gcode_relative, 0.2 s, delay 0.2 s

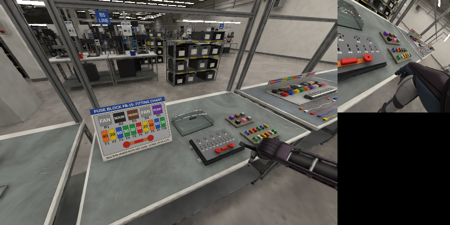R 351 -506 90, 0 -1 -100, 55 -83 1, 60, tips 12 -10 103, 13 88 104, 5 37 62, -8 34 56, -18 33 50. Base. Head -14 35. Camera 135 -22 599, 79 -20 -58, -25 -97 0

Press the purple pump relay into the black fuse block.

G91 G1 X0.0 Y-0.6 Z-0.3
M100 (base) -2.1 -28.4 1.1
